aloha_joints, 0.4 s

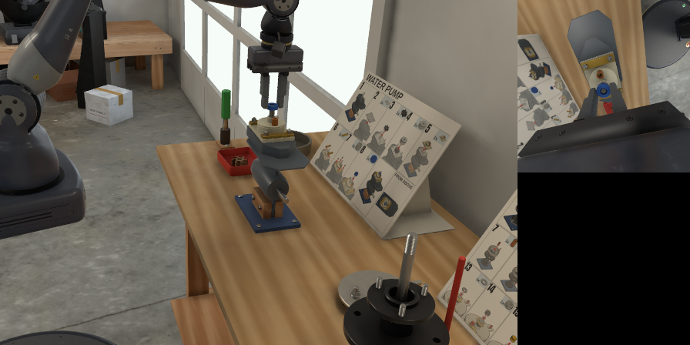R joints 18 40 61 0 80 84, 566 -170 279, -1 0 -100, -98 22 1, 25. Torso joints 501. Base. Camera -101 -1210 700, 47 77 -43, 86 -51 4
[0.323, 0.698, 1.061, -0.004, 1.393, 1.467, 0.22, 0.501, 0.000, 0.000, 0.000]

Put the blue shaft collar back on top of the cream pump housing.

[0.324, 0.708, 1.087, -0.004, 1.355, 1.466, 0.00, 0.501, 0.000, 0.000, 0.000]
